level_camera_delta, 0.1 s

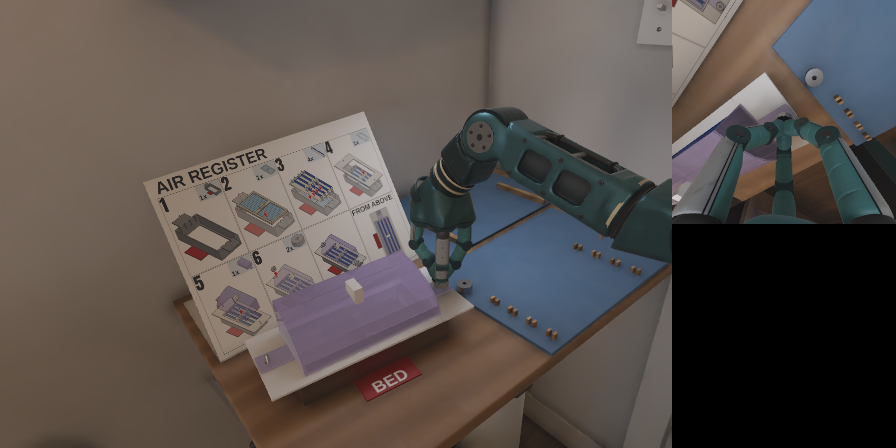R 110 442 597, -4 100 -2, 78 2 -63, 0, tips 0 -6 151, 5 3 151, -5 3 151. Base. Camera 525, -6 49 87, 99 12 0

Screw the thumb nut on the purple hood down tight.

R500496500501471501500t500504499i494497498m506496498 B500500500
